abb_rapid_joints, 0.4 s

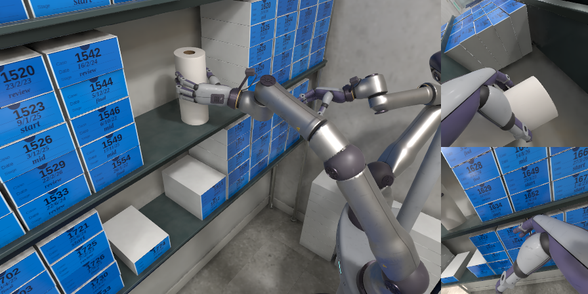R joints -25 -42 144 -66 33 118, 320 -278 383, 61 54 -58, 70 -71 8, 106, tips 16 -12 136, 28 115 137, 5 116 138, -18 116 134. L joints -38 41 45 83 -31 -10, 696 -72 577, 73 -66 18, -67 -74 -1, 87, tips 16 7 137, 27 -96 138, 5 -97 138, -16 -96 134. Camera 382 791 938, 21 -79 -57, -97 -24 -2
T_ROB_R: MoveAbsJ [-24.5,-41.6,143.8,-66.0,33.4,117.6], vmax, fine, tool0;
T_ROB_R: g_MoveTo 105.6;
T_ROB_R: Set_thumb [16.4,-12.2,135.7];
T_ROB_R: Set_index [28.4,114.7,137.3];
T_ROB_R: Set_middle [5.5,115.8,137.9];
T_ROB_R: Set_ring [-17.6,115.8,133.9];
T_ROB_L: MoveAbsJ [-38.1,40.9,45.4,83.4,-30.9,-10.4], vmax, fine, tool0;
T_ROB_L: g_MoveTo 86.6;
T_ROB_L: Set_thumb [16.5,6.8,137.2];
T_ROB_L: Set_index [26.6,-95.8,138.2];
T_ROB_L: Set_middle [5.5,-96.8,138.3];
T_ROB_L: Set_ring [-15.9,-96.3,134.1];

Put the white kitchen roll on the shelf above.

T_ROB_L: MoveAbsJ [-38.2,40.8,46.4,82.0,-31.1,-8.8], vmax, fine, tool0;
T_ROB_L: g_MoveTo 71.3;
T_ROB_L: Set_thumb [17.6,-15.3,140.4];
T_ROB_L: Set_index [27.6,-81.8,138.2];
T_ROB_L: Set_middle [5.5,-90.1,137.0];
T_ROB_L: Set_ring [-17.3,-92.2,134.1];
